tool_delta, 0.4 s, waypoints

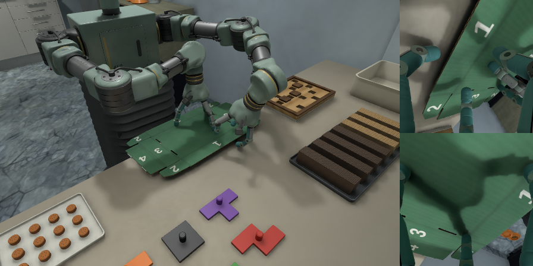R -8 530 764, 8 99 -8, -65 11 76, 142, tips 0 -82 146, 72 41 146, -71 41 147. L 97 504 651, -33 90 27, -94 -27 -23, 76, tips 0 46 147, 40 -23 147, -40 -23 147. Base. Camera 1364, 0 61 79, 100 1 0

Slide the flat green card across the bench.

R500503507506500500492t500505502i495502502m500501500 L476514509500500500499t500500500i500500500m500500500 B500500500
